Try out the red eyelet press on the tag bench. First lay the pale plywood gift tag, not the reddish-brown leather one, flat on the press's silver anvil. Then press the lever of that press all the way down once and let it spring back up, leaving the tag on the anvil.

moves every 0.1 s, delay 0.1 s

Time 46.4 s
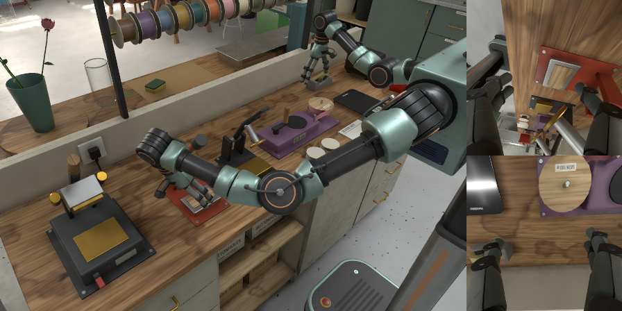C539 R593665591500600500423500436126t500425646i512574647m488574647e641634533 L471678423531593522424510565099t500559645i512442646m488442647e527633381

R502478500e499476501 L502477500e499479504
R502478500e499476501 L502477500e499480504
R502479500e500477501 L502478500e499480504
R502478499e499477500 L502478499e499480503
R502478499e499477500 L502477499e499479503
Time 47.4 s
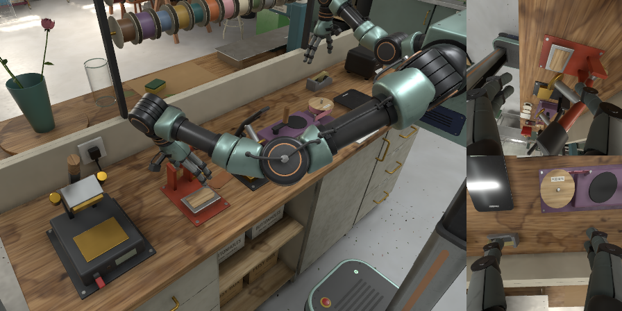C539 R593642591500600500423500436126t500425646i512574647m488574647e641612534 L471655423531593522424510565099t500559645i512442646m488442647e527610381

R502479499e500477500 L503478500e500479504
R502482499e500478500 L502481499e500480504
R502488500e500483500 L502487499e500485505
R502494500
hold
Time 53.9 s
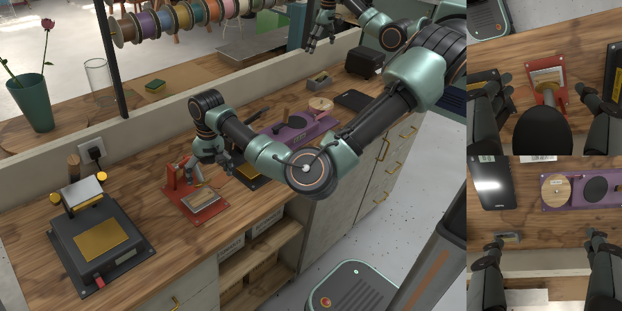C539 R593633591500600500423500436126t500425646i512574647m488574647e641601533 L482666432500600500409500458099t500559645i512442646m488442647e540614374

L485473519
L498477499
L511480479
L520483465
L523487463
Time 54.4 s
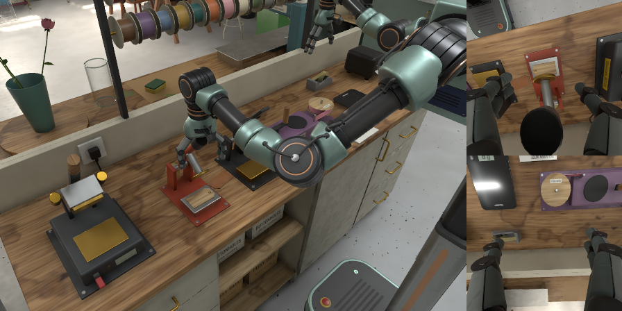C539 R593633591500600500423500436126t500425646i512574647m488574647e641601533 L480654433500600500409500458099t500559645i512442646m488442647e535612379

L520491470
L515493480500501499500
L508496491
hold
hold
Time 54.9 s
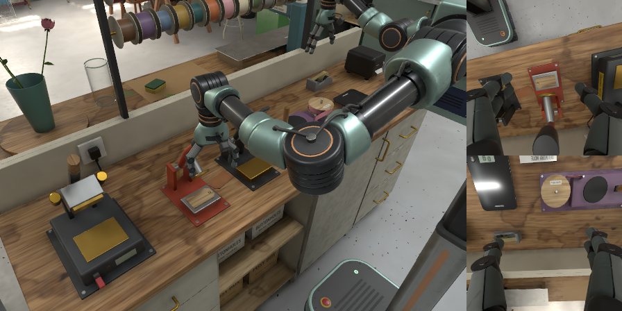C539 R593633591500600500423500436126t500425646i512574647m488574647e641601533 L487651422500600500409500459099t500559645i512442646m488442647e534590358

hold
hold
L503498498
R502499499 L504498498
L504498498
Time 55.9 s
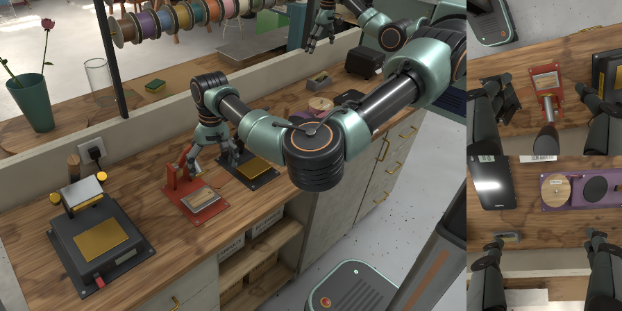C539 R593633591500600500423500436126t500425646i512574647m488574647e641601533 L487651422501600500409500459099t500559645i512442646m488442647e534587357

hold
hold
hold
hold
hold
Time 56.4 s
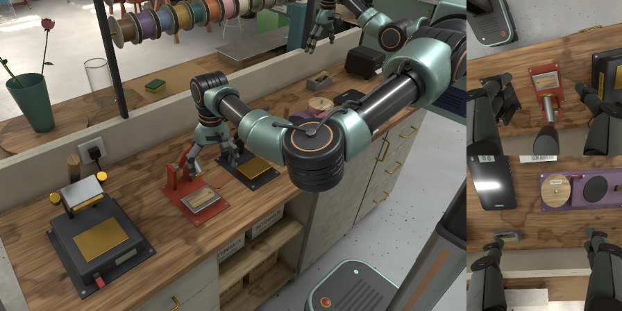C539 R593633591500600500423500436126t500425646i512574647m488574647e641601533 L487651422501600500409500459099t500559645i512442646m488442647e534587357

done
